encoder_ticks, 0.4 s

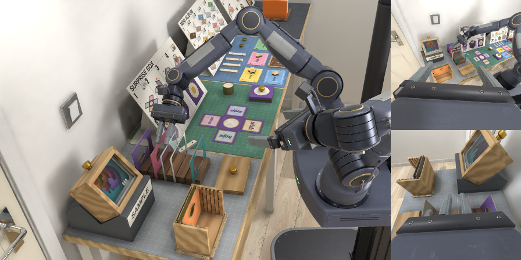R joints 3 48 11 77 37 44 82, 619 -9 172, 24 79 -57, 96 -28 0, 20. L joints 11 -25 -22 95 36 89 100, 301 325 467, 60 -66 -46, -72 -69 4, 110. Torso joints 510. Base. Camera 392 1103 1072, 8 -79 -61, -100 -4 -9
2077,2597,2171,2925,2465,2543,2986,20,2175,1764,1797,3133,2459,3056,3183,110,510,0,0,2048

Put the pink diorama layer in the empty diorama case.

2136,2626,2162,2856,2457,2618,2956,20,2175,1764,1797,3133,2459,3057,3183,110,510,0,0,2048
